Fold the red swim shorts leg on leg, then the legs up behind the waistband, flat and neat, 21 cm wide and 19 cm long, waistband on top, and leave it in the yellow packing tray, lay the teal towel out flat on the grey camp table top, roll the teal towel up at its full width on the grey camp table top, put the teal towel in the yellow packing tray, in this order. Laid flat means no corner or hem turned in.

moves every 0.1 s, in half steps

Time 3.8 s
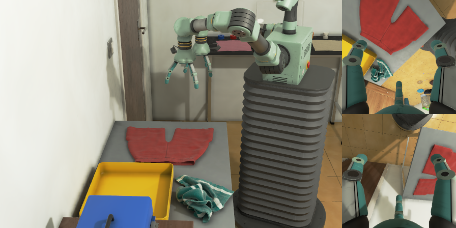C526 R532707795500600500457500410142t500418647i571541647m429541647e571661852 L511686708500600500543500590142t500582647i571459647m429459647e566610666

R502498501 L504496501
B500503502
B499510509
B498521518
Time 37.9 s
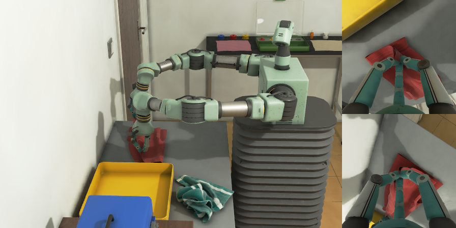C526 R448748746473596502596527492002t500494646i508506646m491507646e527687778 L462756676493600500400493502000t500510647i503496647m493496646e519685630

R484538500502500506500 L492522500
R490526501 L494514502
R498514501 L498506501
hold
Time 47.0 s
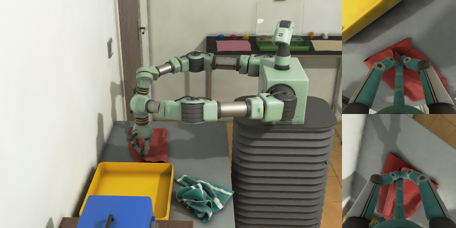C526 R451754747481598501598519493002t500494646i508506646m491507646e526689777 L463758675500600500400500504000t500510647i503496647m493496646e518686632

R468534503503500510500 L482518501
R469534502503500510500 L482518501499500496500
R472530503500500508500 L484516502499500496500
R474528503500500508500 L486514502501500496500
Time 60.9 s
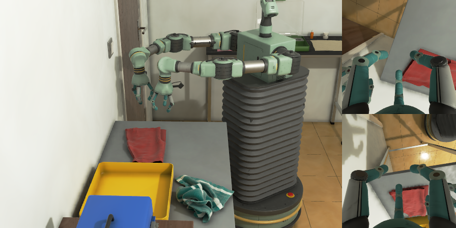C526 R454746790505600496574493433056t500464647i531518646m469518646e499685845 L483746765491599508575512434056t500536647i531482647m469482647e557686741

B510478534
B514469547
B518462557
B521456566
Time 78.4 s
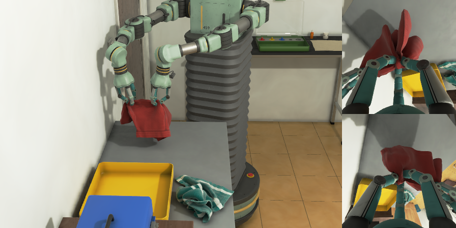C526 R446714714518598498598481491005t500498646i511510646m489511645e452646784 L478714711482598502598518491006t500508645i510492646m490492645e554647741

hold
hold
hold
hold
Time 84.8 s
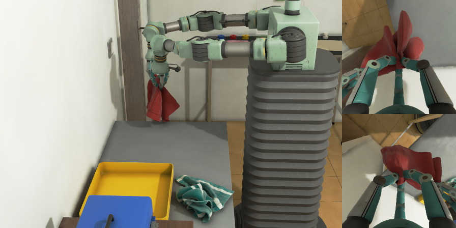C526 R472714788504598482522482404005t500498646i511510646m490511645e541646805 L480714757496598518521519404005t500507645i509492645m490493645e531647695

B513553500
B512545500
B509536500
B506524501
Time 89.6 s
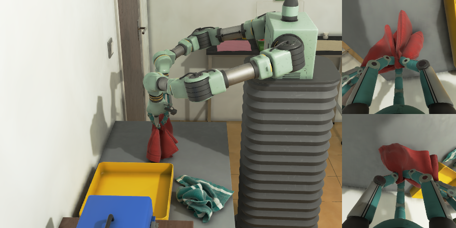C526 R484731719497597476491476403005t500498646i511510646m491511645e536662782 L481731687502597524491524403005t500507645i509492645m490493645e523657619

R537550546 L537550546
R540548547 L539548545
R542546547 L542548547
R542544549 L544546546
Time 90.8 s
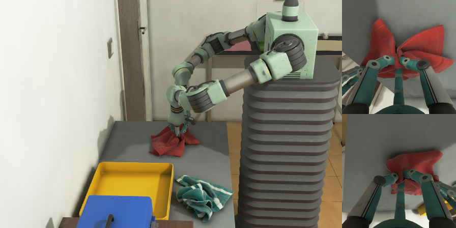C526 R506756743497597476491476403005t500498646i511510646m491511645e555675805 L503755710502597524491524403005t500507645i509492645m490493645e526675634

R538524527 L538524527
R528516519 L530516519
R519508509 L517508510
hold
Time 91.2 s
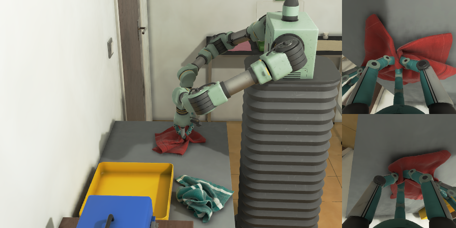C526 R511759747497597476491476403005t500498646i511510646m491511645e559677809 L508759714502597524491524403005t500507645i509492645m490493645e528678637

hold
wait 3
R501496498
R499496498 L499498498
hold
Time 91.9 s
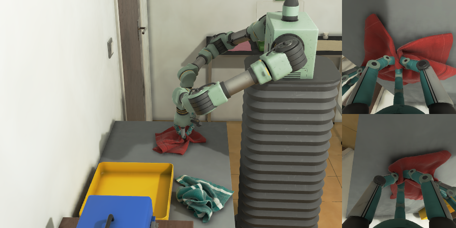C526 R512760747497597476491476403005t500498646i511510646m491511645e559677809 L509760715502597524491524403005t500507645i509492645m490493645e528679637

hold
R501498498
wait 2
Rt500524482i472480477m526479477 Lt500478485i474518477m528517477
Rt500503493i488490490m510488490 Lt500496495i490509491m511507491
Rt500479500i510502500m489501500 Lt500518501i512496500m490495500
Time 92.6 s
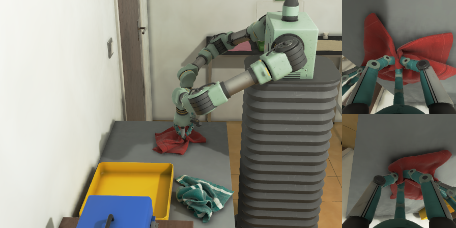C526 R512760747497597476491476403005t500498646i511510646m490511645e559677809 L508760715502597524491524403005t500508645i509492645m490493645e528679637

Rt500475500i518508501m481506502 Lt500524501i520491501m482490501
Rt500471501i521511503m479510503 Lt500526502i521489502m479488503
Rt500482500i514508502m486507502 Lt500514501m485491502
Rt500493500i505503500m495503500 Lt500504500i505497501m495497501
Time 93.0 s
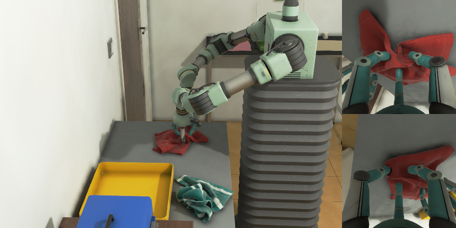C526 R512760747497597476491476403050t500467646i529517647m472516646e559677809 L508760715502597524491524403051t500534647i529483646m471484646e528679637

hold
Rm501500500
Lt500499500i499501500
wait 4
R502494499 L503494495
R499490502 L502488491
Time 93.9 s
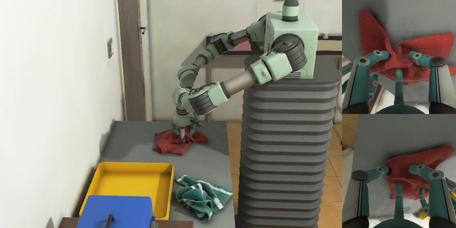C526 R512760747497597476491476403051t500466646i529517646m471517646e559677809 L508760715502597524491524403051t500533646i529483647m471483647e528679637

R498476509 L500476485
R500458515 L499458480
R502442516502496499500 L497442474500502500500
R503432512504488499500 L498432471499510502500
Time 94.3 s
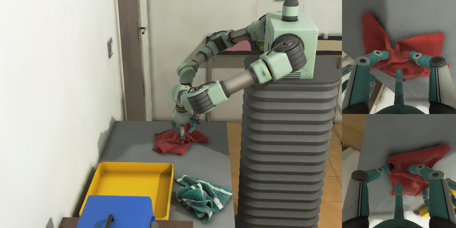C526 R511754749498597476492476403051t500466646i529517646m471517646e560674811 L508754712502597524491524403051t500533646i529483647m471483647e526675633

R502430506506480500500 L499430467495520504500
R500430500509472502500 L499430467493528504500
R499432498511470503500 L497432466491532505500
R497432497511468503500 L497434466491532505500e481432491
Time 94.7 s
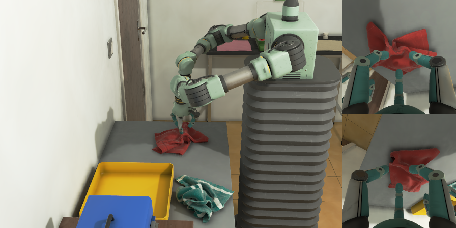C526 R511742750500598480506480402051t500466646i529517646m471517646e557665813 L507742706503598520477520405051t500533646i529483647m471483647e523665629

R495434495509468504500 L494434464491532505500e483432490
R495436495509468502500 L492434465491532505500
R495438495511468501500 L492436465490532503500
R492436494511468503500 L492438465490532503500
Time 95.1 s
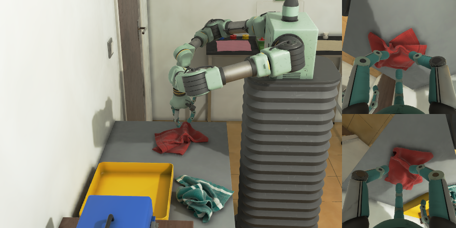C526 R510731750501599486525486404051t500466646i529517646m471517646e552657812 L506731700503599514458514410051t500533646i529483647m471483647e521653626

R490438494511468503500 L492440463491532505500
R488440493509468504500 L491442461489532505500
R487444491509466504500 L491444461489532505500
R487446489509466504500 L490444461491532505500
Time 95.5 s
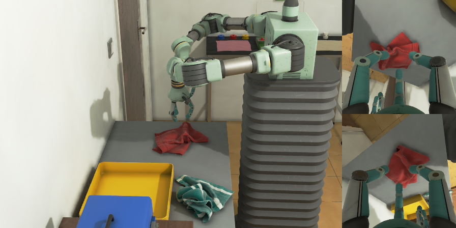C526 R507721749501600492544493411051t500466646i529517646m471517646e548649809 L504721694503600507441507420051t500533646i529483647m471483647e520643624

R487448489511468503500 L490448461491532505500
R487452489509472502500 L488454462493530504500
R489460489509476502500 L491462467493524504500
R490470492506482500500 L493472473495518504500
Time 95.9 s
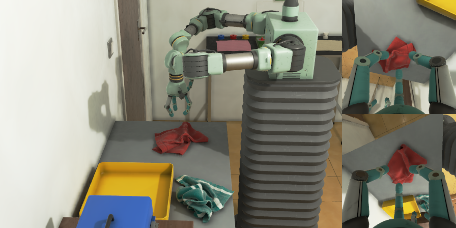C526 R505713748501600498560498420051t500466646i529517646m471517646e545641805 L501713687501600502427502432051t500533646i529483647m471483647e521635620

R494482493504488501500 L498480484496512501500
hold
L501494498498502501500
R502496501
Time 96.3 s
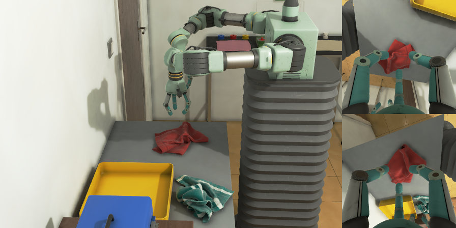C526 R504711747500600500564500423051t500466646i529517646m471517646e544639804 L501711685500600501423501436051t500533646i529483647m471483647e521633620

hold
hold
hold
hold
R501504498 L502504499
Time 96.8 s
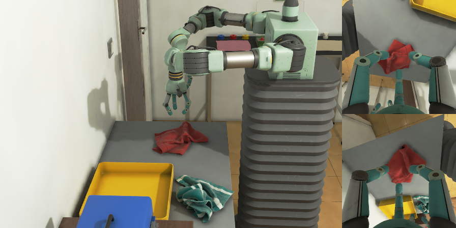C526 R504711747500600500564500423051t500466646i529517646m471517646e544639804 L501711685500600500423500436051t500533646i529483647m471483647e521632620

R502516499e496516495 L502516499e499520504
R504532499e496532495 L502532499e501536502
R504548499e497552497 L504548499e501552502
R504558499e497562497 L502558499e499564502
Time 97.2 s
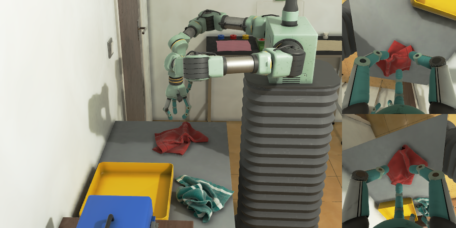C526 R504718747500600500564500423051t500466646i529517646m471517646e543644804 L501718685500600500423500436051t500533646i529483647m471483647e521637620

R502560499e496562495 L502560499e499564502
R502552499e496554495 L502554499e499556502
R502544499e496548495 L504546499e501546502
R502542499e497548497 L504542499e499548502
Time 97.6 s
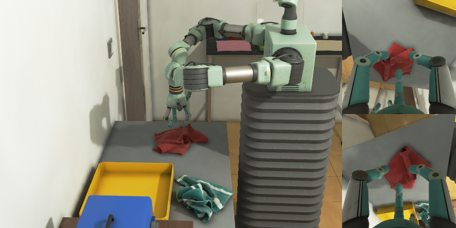C526 R503728747500600500564500423051t500466646i529517646m471517646e543654804 L500728685500600500423500436051t500533646i529483647m471483647e521647620

R504542499e497548497 L504542499e499548502
R502540499e497546497 L502540499e499548502
R502540499e497546497 L502540499e499546502
R502542499e497546497 L502542499e499546502
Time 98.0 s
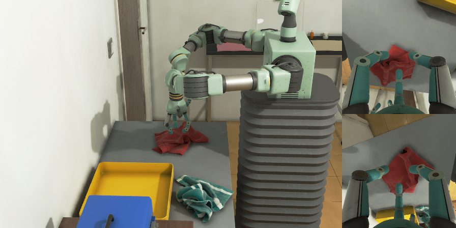C526 R504736747500600500564500423051t500466646i529517646m471517646e543662804 L500735685500600500424500436051t500533646i529483647m471483647e521655620

R504538499e497544497 L502538499e499544502
R502534499e497540497 L502536499e499542502
R502534499e497540497 L502534499e499540502
R502536499e497540497 L504536499e499540502
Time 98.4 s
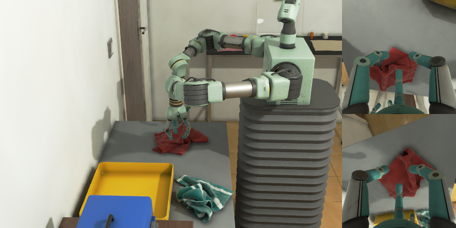C526 R504742747500600500564500423051t500466646i529517646m471517646e543669804 L500742685500600500423500436051t500533646i529483647m471483647e521662620

R503530497e497538497 L504530499e501536502
R503520497e497528497 L502518499e500530500
R502506499 L502506499e499516504
hold
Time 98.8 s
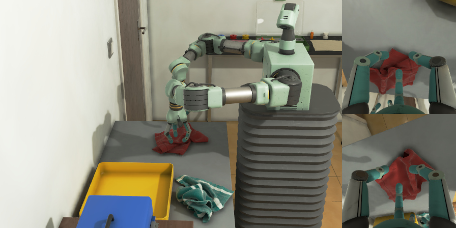C526 R504746747500600500564500423051t500466646i529517646m471517646e543674804 L500746685500600500424500436051t500533646i529483647m471483647e521667620

hold
hold
hold
R496502495500502500500 L501500496500498500500
R489504489500504500500 L502498493500496500500
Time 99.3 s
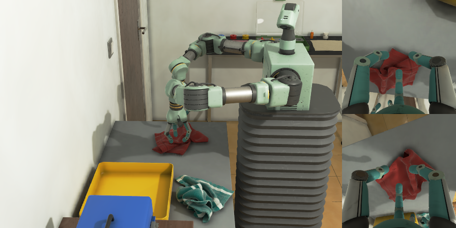C526 R503746747500600500564500423051t500466646i529517646m471517646e543674804 L501746685500600500424500436051t500533646i529483647m471483647e521667620

R478508481500508500500 L503494487500494500500
R470512475501512502500 L504492482500492500500
R462516469501514502500 L504490478500488500500
R458518466501516502500 L504492478500488500500
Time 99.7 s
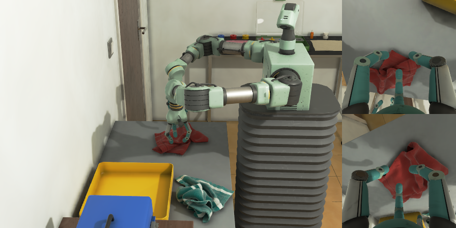C526 R498748743500600500559500419051t500466646i529517646m471517646e540676799 L501745682500600500427500432051t500533646i529483647m471483647e522667618

R456520466500518500500 L506490478500488500500
R456520466500518500500 L504490478500488500500
R456518466500518500500 L504490478500486500500
R455518465501518502500 L504490478500486500500
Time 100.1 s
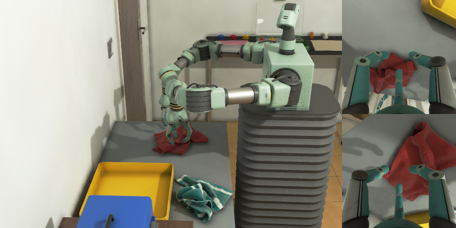C526 R490752738501600500550500413051t500466646i529517646m471517646e536679790 L501744678500600500432500426051t500533646i529483647m471483647e523666614

R455518465501518502500 L506490478500486500500
R455518465501518502500 L506490478500488500500
R458516468501516502500 L504490478500488500500
R463516471500514500500 L503492481500488500500
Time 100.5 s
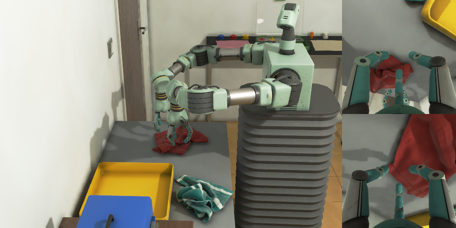C526 R482755731500600501540500408051t500466646i529517646m471517646e532682779 L501742674500600500438500421051t500533646i529483647m471483647e525665610

R471512477498512501500 L504492484500490500500
R479508485499508502500 L503494489
R490502492
R498500499501502502500
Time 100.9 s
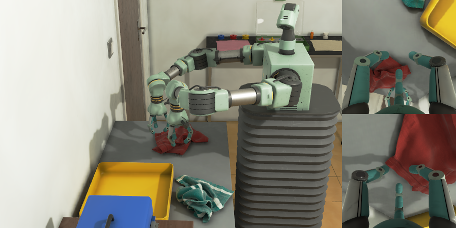C526 R477758728500600500535500406051t500466646i529517646m471517646e530684773 L502741672500600500442500419051t500533646i529483647m471483647e525665608

hold
R502498501
hold
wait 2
L503498503
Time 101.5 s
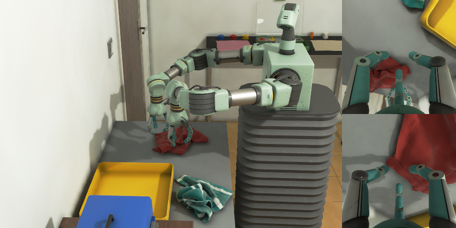C526 R477758728500600500534500406051t500466646i529517646m471517646e530684772 L502741672500600500442500419051t500533646i529483647m471483647e525665608

R503498503
hold
hold
hold
R505500503500496500500
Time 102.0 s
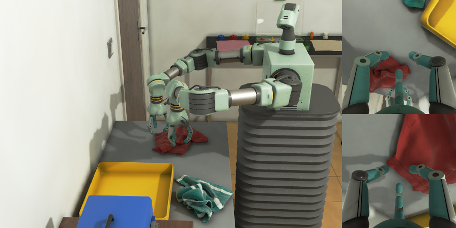C526 R477758728500600500534500406051t500466646i529517646m471517646e530684773 L502741672500600500442500419051t500533646i529483647m471483647e525665608

R505506505500492500500
R504514507500484500500
R505520509500480500500
R503522512500476500500
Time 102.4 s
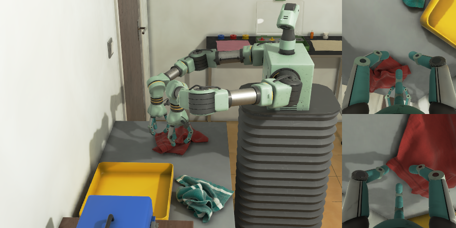C526 R477760729500600500541500409051t500466646i529517646m471517646e531685773 L502741672500600500442500419051t500533646i529483647m471483647e525665608

R503522512500476500500
R503518510500480500500
R504514507500484500500
hold
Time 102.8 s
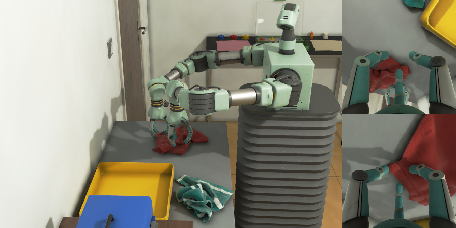C526 R477764731500600500553500415051t500466646i529517646m471517646e531687773 L502742672500600500442500419051t500533646i529483647m471483647e525665608

hold
hold
hold
R504500501
R504502501
